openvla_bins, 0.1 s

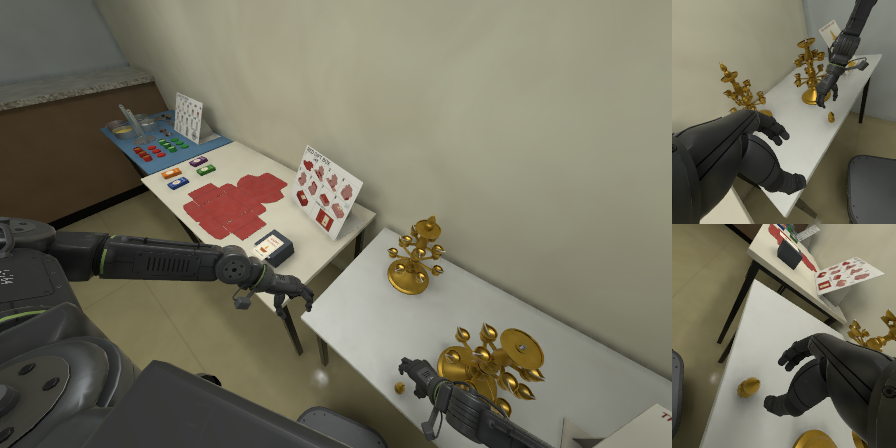R 207 441 627, -1 71 70, -42 -64 64, 43, tips 13 12 104, 20 67 105, 5 67 105, -8 34 55, -18 33 50. L -102 219 567, 13 88 45, -93 26 -26, 50, tips 13 -8 105, 20 -70 105, 5 -71 105, -8 -34 55, -18 -33 50. Base. Camera 1583, 0 -70 -72

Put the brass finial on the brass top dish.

128 128 128 128 128 128 136 128 128 128 128 128 128 128 128 128 128 128 128 128 128 128 128 128 128 128 128 128 158 128 128 128 128 128 128 128 128 128 128 128 128 128 128 128 128 128 128
